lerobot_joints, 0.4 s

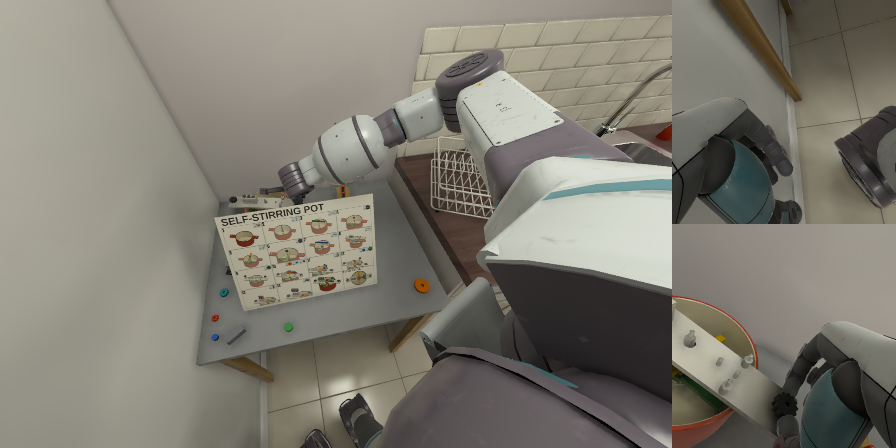R joints 96 49 -119 105 36 -68 111, 690 -299 889, 3 -2 -100, 84 -53 4, 8, tips 21 38 133, 28 77 135, 9 55 88. L joints -37 18 -9 114 2 -55 19, 79 221 561, -45 -1 -89, -89 0 45, 30, tips 21 -33 153, 30 -83 154, 6 -83 155. Torso joints 557. Base. Head -36 51. Camera 105 -45 1531, 51 -37 -78, -59 -81 0
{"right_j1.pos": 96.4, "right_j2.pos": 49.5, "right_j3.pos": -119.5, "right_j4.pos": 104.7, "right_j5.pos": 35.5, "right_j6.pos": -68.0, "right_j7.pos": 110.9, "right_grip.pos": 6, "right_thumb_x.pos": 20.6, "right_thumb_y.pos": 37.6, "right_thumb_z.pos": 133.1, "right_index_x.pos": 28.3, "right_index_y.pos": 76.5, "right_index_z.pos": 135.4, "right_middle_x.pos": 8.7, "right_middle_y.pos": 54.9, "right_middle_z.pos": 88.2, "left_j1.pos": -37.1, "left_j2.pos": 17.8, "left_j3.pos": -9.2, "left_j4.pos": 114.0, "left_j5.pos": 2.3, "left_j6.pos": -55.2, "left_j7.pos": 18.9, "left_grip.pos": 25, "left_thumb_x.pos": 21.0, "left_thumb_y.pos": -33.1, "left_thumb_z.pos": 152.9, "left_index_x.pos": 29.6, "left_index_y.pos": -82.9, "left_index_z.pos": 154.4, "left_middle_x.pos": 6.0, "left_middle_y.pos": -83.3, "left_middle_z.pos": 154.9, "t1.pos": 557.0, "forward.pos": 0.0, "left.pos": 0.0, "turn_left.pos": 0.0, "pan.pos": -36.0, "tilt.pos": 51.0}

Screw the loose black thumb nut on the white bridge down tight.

{"right_j1.pos": 96.4, "right_j2.pos": 49.4, "right_j3.pos": -119.5, "right_j4.pos": 104.7, "right_j5.pos": 35.5, "right_j6.pos": -68.1, "right_j7.pos": 110.9, "right_grip.pos": 11, "right_thumb_x.pos": 24.1, "right_thumb_y.pos": 34.5, "right_thumb_z.pos": 133.3, "right_index_x.pos": 26.8, "right_index_y.pos": 80.9, "right_index_z.pos": 135.6, "right_middle_x.pos": 8.7, "right_middle_y.pos": 54.9, "right_middle_z.pos": 87.9, "left_j1.pos": -37.1, "left_j2.pos": 17.8, "left_j3.pos": -9.2, "left_j4.pos": 114.0, "left_j5.pos": 2.3, "left_j6.pos": -55.2, "left_j7.pos": 18.9, "left_grip.pos": 25, "left_thumb_x.pos": 21.0, "left_thumb_y.pos": -32.9, "left_thumb_z.pos": 153.0, "left_index_x.pos": 29.6, "left_index_y.pos": -83.6, "left_index_z.pos": 154.6, "left_middle_x.pos": 6.0, "left_middle_y.pos": -83.1, "left_middle_z.pos": 155.3, "t1.pos": 557.0, "forward.pos": 0.0, "left.pos": 0.0, "turn_left.pos": 0.0, "pan.pos": -36.0, "tilt.pos": 51.0}
